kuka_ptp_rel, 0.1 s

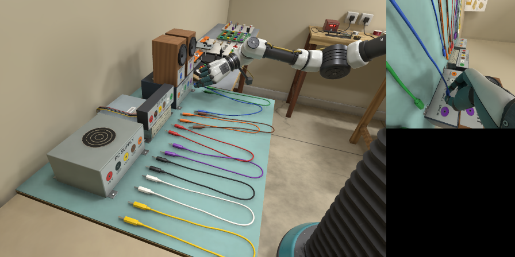R joints 27 41 69 80 -45 -112, 627 -502 55, 76 -32 -56, 44 90 7, 1, tips 14 35 124, 16 57 126, 7 45 63, -10 42 57, -21 42 52. Torso joints 338. Base. Camera 776 351 464, -13 -80 -59, -99 12 6

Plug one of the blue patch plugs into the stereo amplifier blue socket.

PTP_REL {A1 0.79, A2 -0.24, A3 -0.82, A4 -0.27, A5 -0.55, A6 -0.06}
GRIP(0.0)
